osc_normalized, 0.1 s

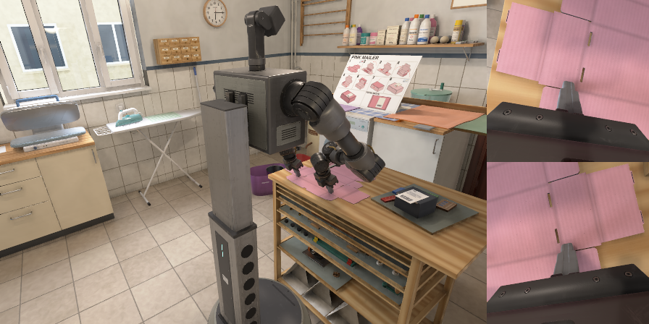R 440 -74 867, 45 -2 -89, -5 -100 0, 0. L 452 169 867, 45 -2 -89, -5 -100 0, 0. Base. Camera -638 -894 1609, 51 76 -40, 82 -58 -6

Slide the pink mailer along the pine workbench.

[0.000, 0.000, 0.000, 0.000, 0.000, 0.000, 1.00, 0.000, 0.000, 0.000, 0.000, 0.000, 0.000, 1.00, 0.000, 0.000, 0.000]
